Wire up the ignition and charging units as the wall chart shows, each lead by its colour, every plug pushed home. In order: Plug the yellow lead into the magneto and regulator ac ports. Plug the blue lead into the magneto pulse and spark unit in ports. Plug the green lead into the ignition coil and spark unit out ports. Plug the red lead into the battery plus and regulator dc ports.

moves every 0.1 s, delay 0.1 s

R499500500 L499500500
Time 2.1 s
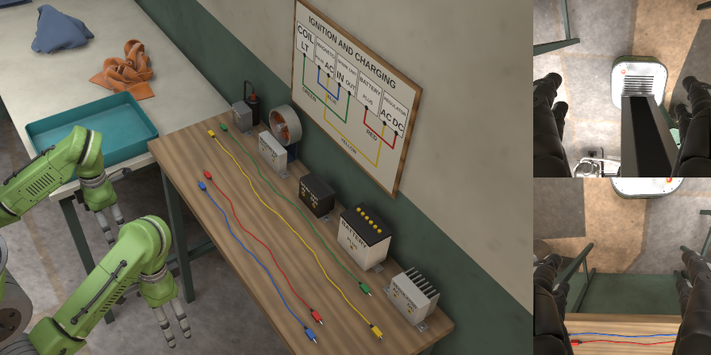C546 R445772411500600500442500581126t518426647i518574647m482574647r482426647e393737362 L403772474500600500558500418126t518574647i518426647m482426647r482574647e337737444

B503499500
B511497498
B522493497
B533489495
R506502501 L506501501 B543486494
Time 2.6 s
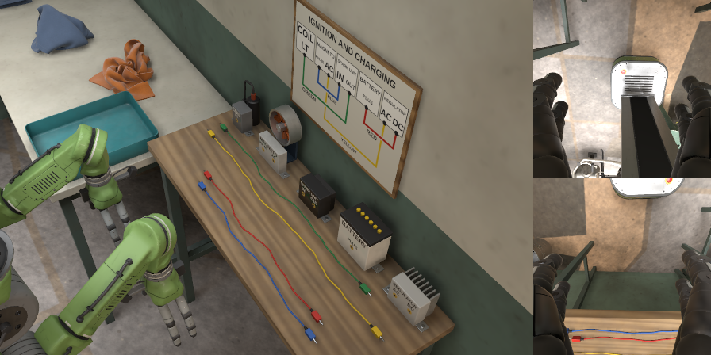C546 R450771412501600500443500582126t518426647i518574647m482574647r482426647e397737363 L408772475501600500558500418126t518574647i518426647m482426647r482574647e342737445

B550485493
B555483493
B557482492
B557482492
B555483492
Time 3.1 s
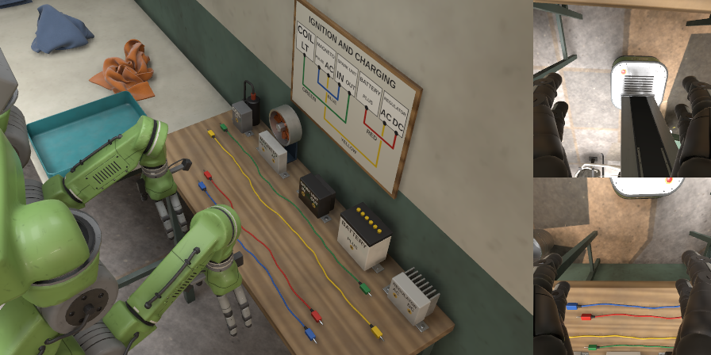C546 R480772419500600500445500583126t518426647i518574647m482574647r482426647e423737370 L440772483500600500555500417126t518574647i518426647m482426647r482574647e370737454

B550485493
B543487494
B534489495
B525492496
B514496498
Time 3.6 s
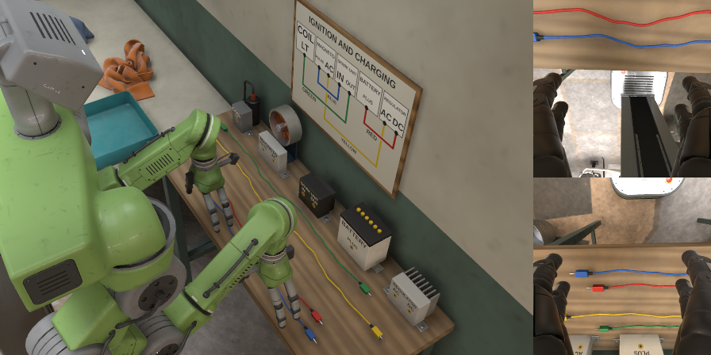C546 R504772423500600500447500585126t518426647i518574647m482574647r482426647e447737376 L466772488500600500553500415126t518574647i518426647m482426647r482574647e396736461

hold
hold
hold
hold
hold
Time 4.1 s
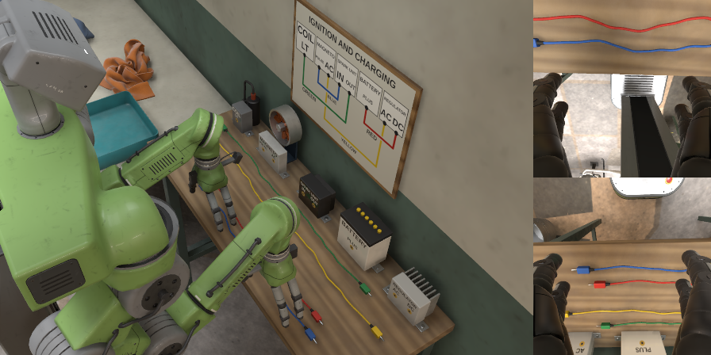C546 R505772423500600500447500585126t518426647i518574647m482574647r482426647e451737377 L466772488500600500553500415126t518574647i518426647m482426647r482574647e400736462

hold
hold
hold
hold
R503499499500504500500t500503500i500498500m500498500r500502500 L498499499500489500500t500497500i500503500m500503500r500497500
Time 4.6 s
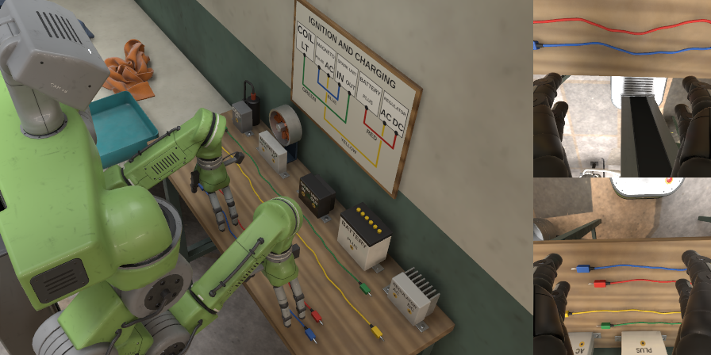C546 R506772424500600500447500585126t518426647i518574647m482574647r482426647e451737377 L467772488500600500553500415126t518574647i518426647m482426647r482574647e400737462

R509499499500508500500t500508500i500492500m500492500r500508500 L499500500500477500500t500492500i500509500m500509500r500491500
R513500499500509500500t500512500i500488500m500488500r500512500 L500500500500466500500t500488500i500512500m500512500r500488500
R513500498500509500500t500510500i500489500m500489500r500511500 L500499500500458500500t500490500i500511500m500511500r500489500
R512500498500510499500t500508500i500489500m500489500r500511500 L500500499500452500500t500492500i500511500m500511500r500489500
R511500498500510499500t500505500i500489500m500489500r500511500 L499500499500448500500t500494500i500511500m500511500r500489500
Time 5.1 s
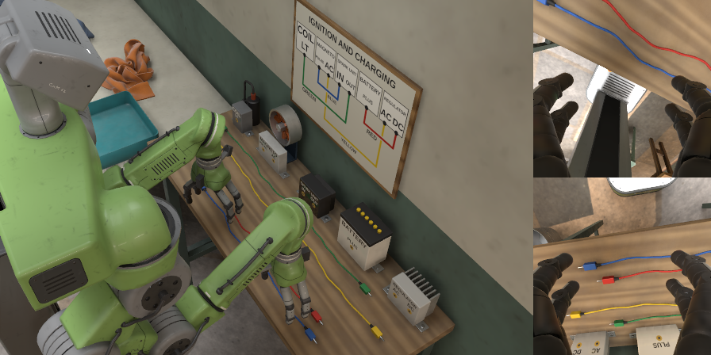C546 R511772423499600500460500591105t518439647i518561647m482561647r482439647e454737380 L467772488500600500590500457105t518561647i518440647m482440647r482560647e400737463

R511500498500510500500t500505500i500489500m500489500r500511500 L499499500500447500500t500495500i500511500m500511500r500489500
R512500498500510500500t500506500i500489500m500489500r500511500 L499499500500446500500t500494500i500511500m500511500r500489500
R512500499500509499500t500507500i500489500m500489500r500511500 L499500499500446500500t500493500i500511500m500511500r500489500
R512501499500509499500t500508500i500489500m500489500r500511500 L499500499500446500500t500492500i500511500m500511500r500489500
R512501498500510500500t500508500i500489500m500489500r500511500 L499500500500447500500t500491500i500512500m500512500r500488500
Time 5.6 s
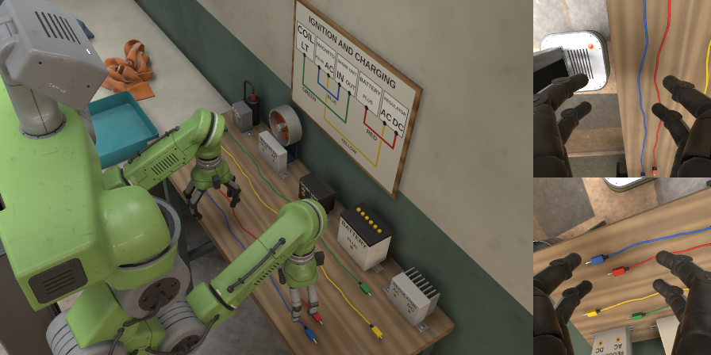C546 R518773423500600500477500597078t518449647i518544647m482544647r482456647e458738382 L467772488500600500586500552078t518551647i518457647m482457647r482543647e400738463

R511501498500510500500t500509500i500488500m500488500r500512500 L499500500500446500500t500491500i500512500m500512500r500488500
R511501498500510500500t500509500i500488500m500488500r500512500 L500500499500446500500t500491500i500512500m500512500r500488500
R511502498500510499500t500509500i500494500m500494500r500506500 L500499499500446500500t500491500i500505500m500505500r500495500
R511502498500509499500t500512499i500494499m500494499r500506499 L499499500500446500500t500488500i500506500m500506500r500494500
R512502498501509499500t500512499 L499500500499448500500t500488500
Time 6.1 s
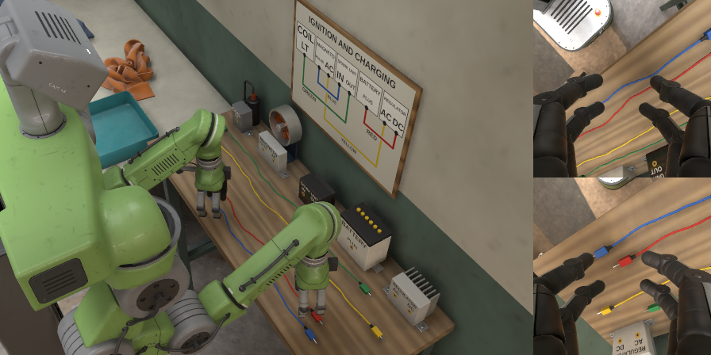C546 R525774422500600499495501600050t518463647i518529647m482529647r482471647e463739385 L467772488500600500503500600049t518536647i518471647m482471647r482529647e400738463

R512503499501510500500t500503499i500493498m500493498r500507498 L499500499499453500500t500496499i500509498m500508498r500492498
R511503499500510500500t500510497i500479494m500479494r500521494 L501500500500460500500t500488496i500521493m500521493r500479493
R511503498500510499500t500504501i500500501m500500501r500500501e507499503 L509504504500472500500t500496499i500503499m500504499r500496499
R511503498500510499500t500509499i500492498m500492498r500508498e506497502 L518510508500482500500t500490498i500508498m500509498r500491498
R511504499500509500500t500499502i500510503m500510503r500490503e507499502 L524514515500485500500t500503502i500489503m500489503r500511503e513506505
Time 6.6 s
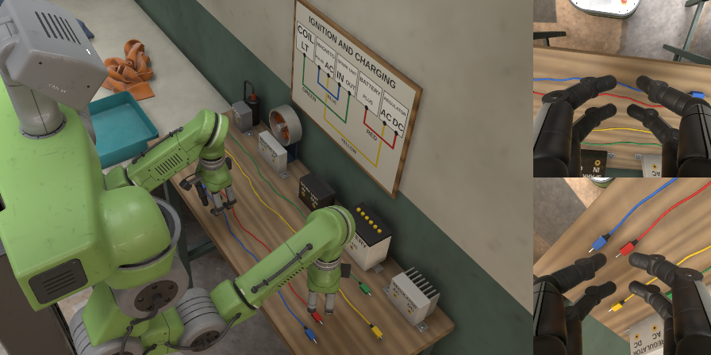C546 R531776421500600500513500599025t518476646i518518645m482518645r482482645e468740387 L470774490500600500437500578022t518522645i518485644m482485644r482515644e402738463

R511504499500509500500t500498501e508500503 L524515523500484500500
R511504498500510499500e507500502 L517512531500483499500e515502507
R511504498500510499500 L506509538501482499500
R510503498500510499500 L496505541501482499500i500498501r500502501
R510503498500510500500e508499502 L490504542500482499500
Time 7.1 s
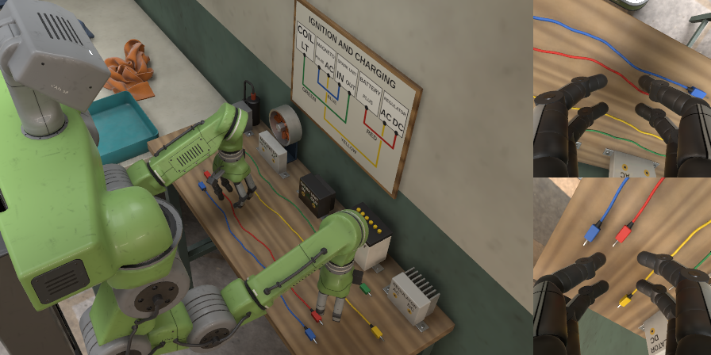C546 R538778421500600500531500595033t518475647i518525647m482525647r482475647e472739388 L478780505499600500416500554033t518525647i518476646m482476646r482524646e413739469

R510503499500509500500e507495502 L488503541501482499500
R510504499500509499500e507496502 L489502541501482500500
R511505498500510499500 L489503541501482500500
R511504498501510500500 L489503542501482500500
R511503499501509500500 L489503541501483500500
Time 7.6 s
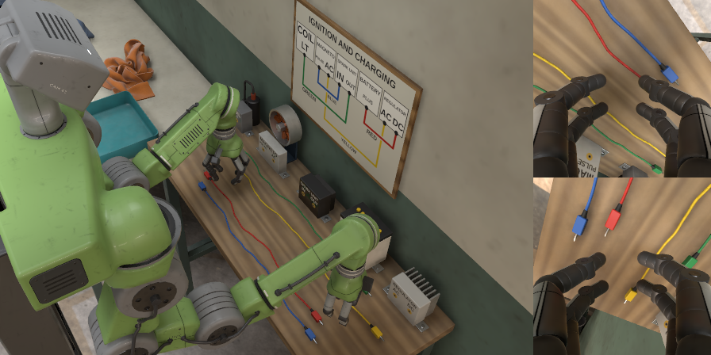C546 R544781420500600500548500588033t518475647i518525647m482525647r482475647e476739389 L473783527500600499403500524034t518525647i518475647m482476646r482525647e417741477

R511504498500510499500 L489502541501483500500
R511504498500510499500 L489502540501482500500
R511504498500509500500 L488503541501482500500
R510503498500509500500 L488503541501482500500
R510503498500510499500 L489502540501482500500
